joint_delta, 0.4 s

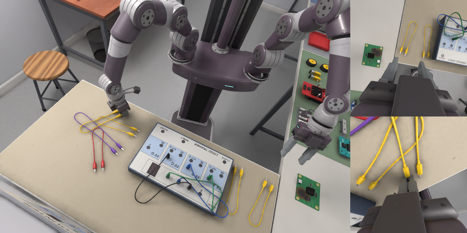R joints 34 37 19 100 3 34 6, 353 -381 14, -13 12 -98, -69 -73 0, 7. L joints 21 11 15 106 29 29 -57, 484 294 203, 41 -10 -91, -22 -97 0, 55. Torso joints 712. Base. Camera 844 -139 806, -56 -1 -83, -20 97 12

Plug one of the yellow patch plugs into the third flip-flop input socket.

R501491497504502511498493 L396456532545556455475535 B500500500
